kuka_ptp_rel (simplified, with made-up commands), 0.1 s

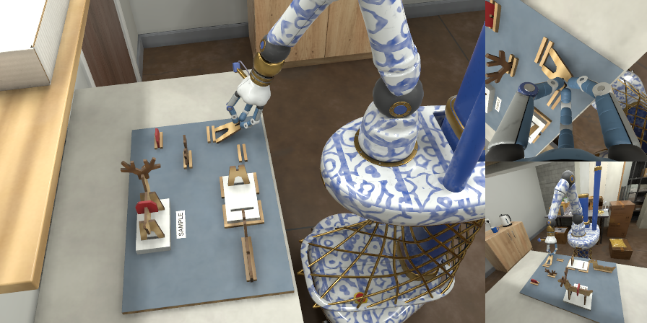R joints 11 13 -19 137 57 18 97, 421 -149 917, 39 -1 -92, -92 -1 -39, 9, tips 0 -13 146, 11 6 146, -11 7 147. Torso joints 528. Base. Camera 463 806 1858, -3 -65 -76, -99 10 -6

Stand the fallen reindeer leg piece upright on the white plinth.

PTP_REL {A1 -0.56, A2 -0.20, A3 -0.46, A4 -0.25, A5 -1.14, A6 0.26, A7 1.30}
GRIP(9.5)
